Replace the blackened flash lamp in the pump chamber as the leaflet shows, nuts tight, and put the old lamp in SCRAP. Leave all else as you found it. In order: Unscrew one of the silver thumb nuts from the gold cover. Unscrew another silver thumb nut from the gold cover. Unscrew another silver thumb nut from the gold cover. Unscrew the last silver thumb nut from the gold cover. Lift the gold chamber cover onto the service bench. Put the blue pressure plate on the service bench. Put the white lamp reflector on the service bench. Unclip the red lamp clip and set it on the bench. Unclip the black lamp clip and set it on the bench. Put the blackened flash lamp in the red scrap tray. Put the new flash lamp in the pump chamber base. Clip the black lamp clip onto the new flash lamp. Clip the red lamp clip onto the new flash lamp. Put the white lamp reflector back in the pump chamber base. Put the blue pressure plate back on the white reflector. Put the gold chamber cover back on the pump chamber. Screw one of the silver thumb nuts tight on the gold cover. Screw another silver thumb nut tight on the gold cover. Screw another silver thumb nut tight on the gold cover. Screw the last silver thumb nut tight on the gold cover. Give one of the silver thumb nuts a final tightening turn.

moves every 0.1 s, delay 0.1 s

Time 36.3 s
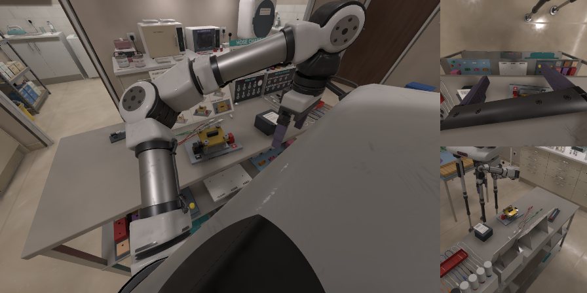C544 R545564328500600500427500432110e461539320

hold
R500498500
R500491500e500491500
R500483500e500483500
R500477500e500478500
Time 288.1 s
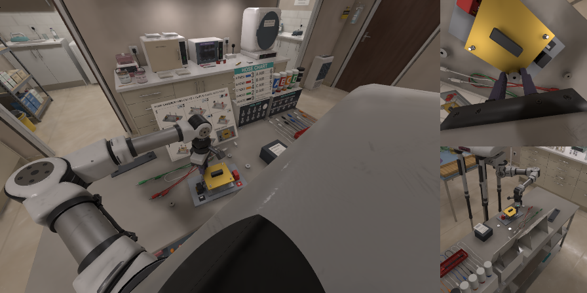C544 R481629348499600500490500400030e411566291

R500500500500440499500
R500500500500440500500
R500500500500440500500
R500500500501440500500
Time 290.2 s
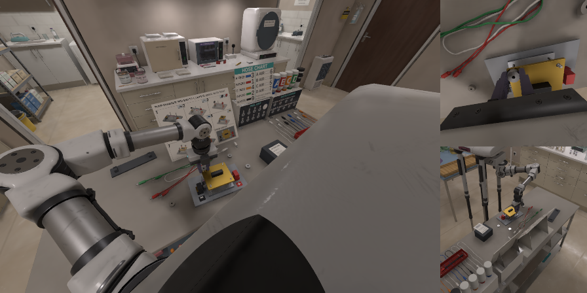C544 R481629348499600500600501509022e413558291

R501500501500560500500
R501500501500560500500
R501500501499560500500
R501500501499560500500
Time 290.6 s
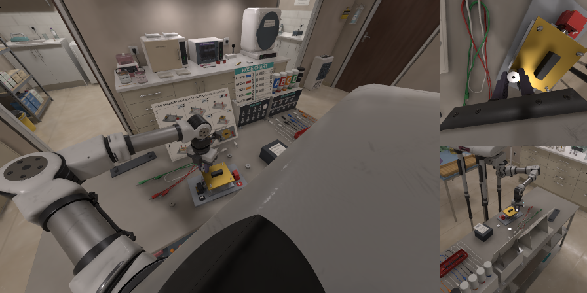C544 R481629348499600500577500436022e412562291

R501500501500560500500e498513501
R502500501500560500500
R502500501500560500500
R502500501499560500500
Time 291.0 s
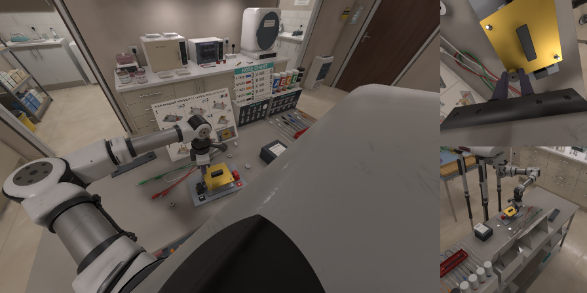C544 R481629348499600500487500401022e411566291

R501500501499560500500
R501500501499560499500
R502500501500560499500
R502500501500560500500e500508501
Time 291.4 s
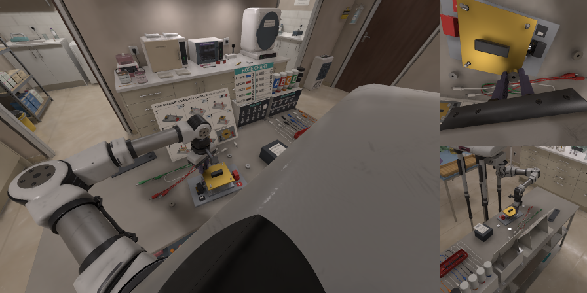C544 R481629348499600500414499448022e411568291

R501500501500560500500
R501500501500560500500
R501500501500556500500
R501500501500536500500
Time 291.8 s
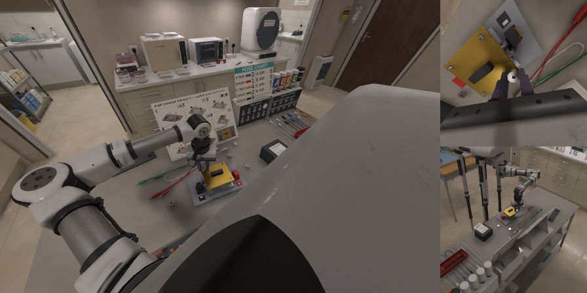C544 R481629348499600500402500522022e411570291

hold
hold
R501500501500500500500
R500500500
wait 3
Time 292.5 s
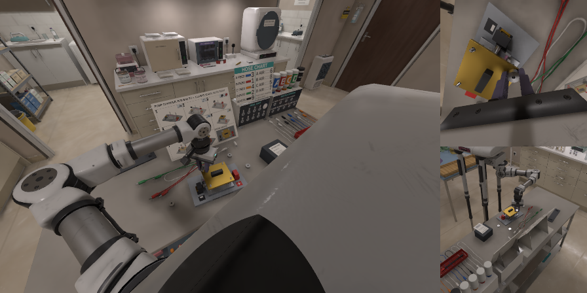C544 R481629348499600500406500533022e411571291

R500500500500500500513
hold
hold
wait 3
R500499500
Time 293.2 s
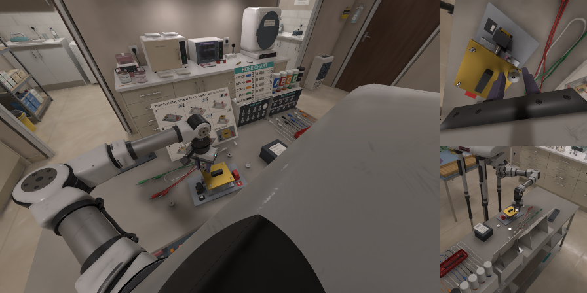C544 R481629348499600500406500533035e411571291

R501491501500497500500
R503480501500493500500
R512478504500482500500
R525483508500470500500
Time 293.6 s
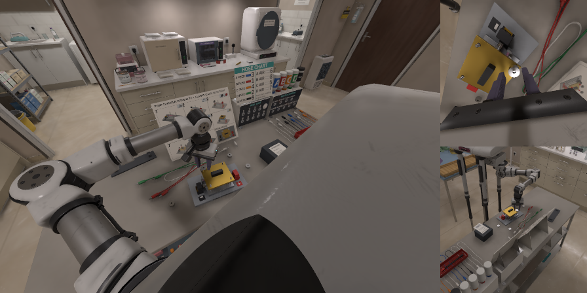C544 R484621350499600500401499514035e412567293

R536490513500460500500
R543497515500453500500
R547502516500449500500
R549504516500448499500
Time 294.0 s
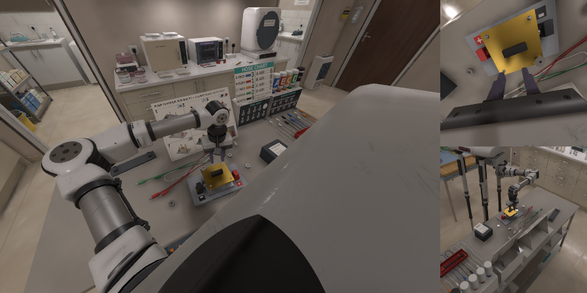C544 R501620355499600499411499455035e425561307

R550506516501447499500
R550509517501446500500
R548515516501446500500
R545520515501447500500
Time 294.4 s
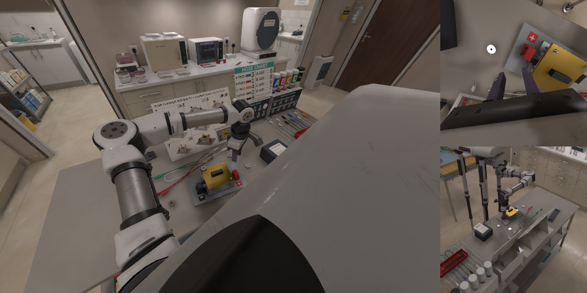C544 R524625363499600499480499402035e443559320

R537526512501451500500
R527531509501456499500
R515528505501467499500
R505519502500479500500
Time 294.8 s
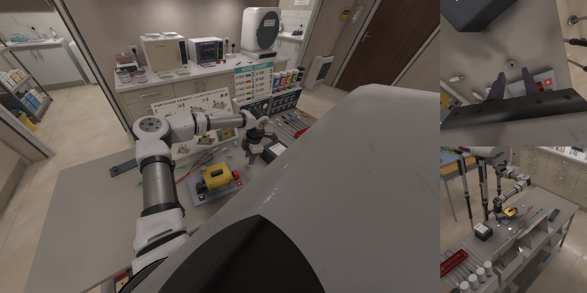C544 R534636366499600499534500406035e455563326

R500509501500490500500
hold
hold
R500500500
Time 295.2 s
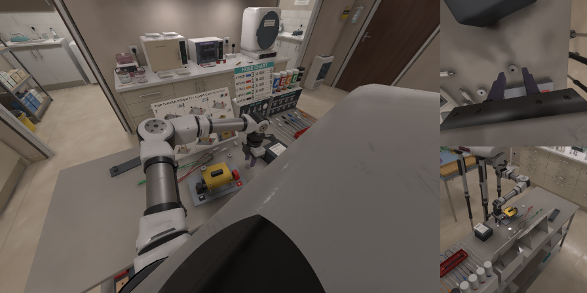C544 R535638366499600499542500409035e455564326

R500501500
R499506501
R497512501
R498516501
R499516501
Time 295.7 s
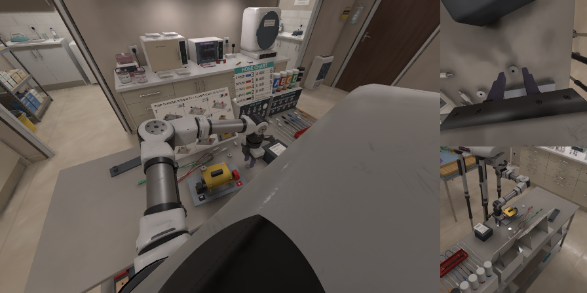C544 R534642367499600499542500409035e455567327

R500513500501500500500
R500510500
hold
R500502500
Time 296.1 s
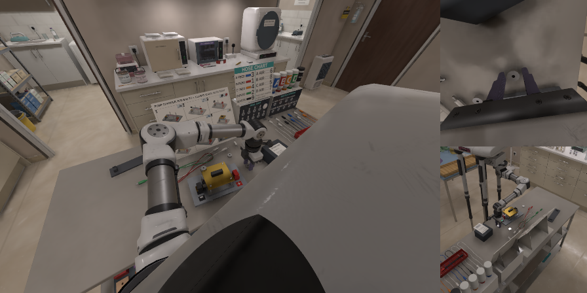C544 R534647367499600500542500409035e455569327

hold
hold
R500500500500500500482
hold
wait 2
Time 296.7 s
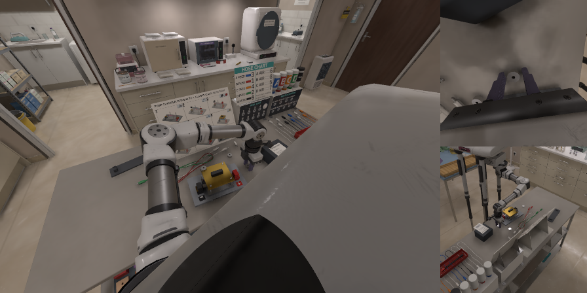C544 R534647367499600500542500409024e455569327

hold
hold
R500499500500499500500
R499489500500490500500
R499476500500477500500
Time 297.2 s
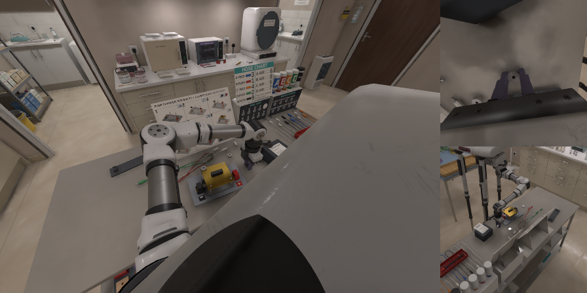C544 R534645367499600500547500412024e455568327

R498465498500463500500
R497459496500452500500
R494458493500447500500
R491459489500445500500
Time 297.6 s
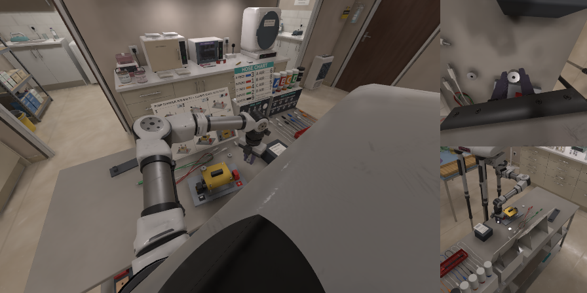C544 R532629365499600500592501460024e453557324

R487463484500445500500
R482469478500445500500e478481483
R477479472500445500500e470497483
R474489468500445500500e467500481
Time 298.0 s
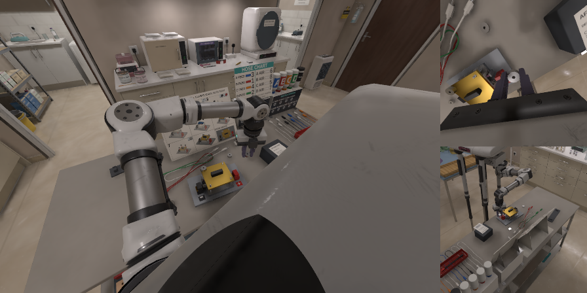C544 R526616358500600500595500531024e443549317

R472498466499445500500e467505480
R473503466499445500500e468500477
R476511469500447500500e475494477
R480518474500451500500
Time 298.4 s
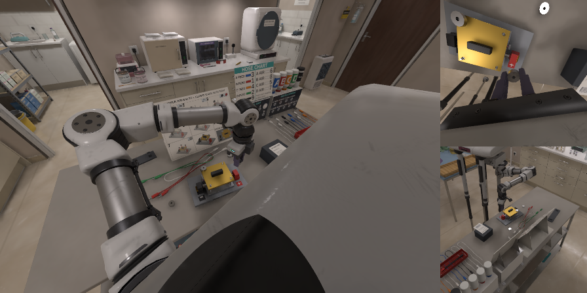C544 R515616343499600500542500591024e431547307

R487521484499465500500
R495519494499481500500
R499512499500492500500
R500504500
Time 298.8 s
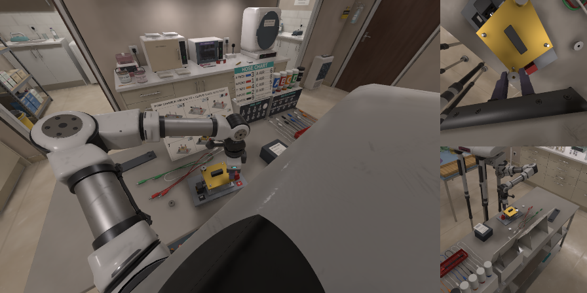C544 R510624337499600499499501600024e428547304

hold
R500500500
hold
R500502499
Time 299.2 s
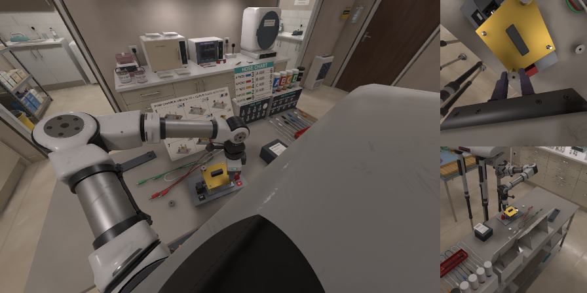C544 R510624337499600500498500600024e428547304

R499504499
R499505499
R500505500
R500506500
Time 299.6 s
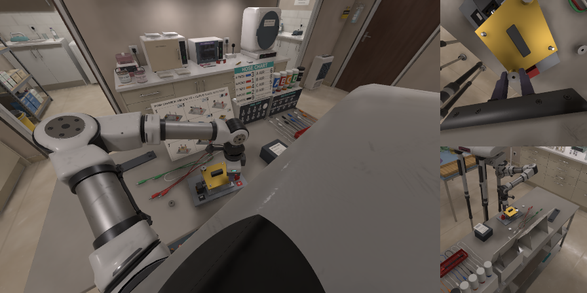C544 R510626337499600500499500600024e428548304

R500506500
R500505500
hold
R500503499
R500500500
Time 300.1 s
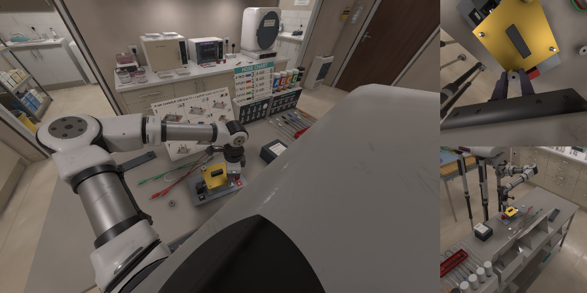C544 R509627337499600500499500600024e428548305

hold
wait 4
R501500499500521500500
R501500499500543500500
R501500499499554500500
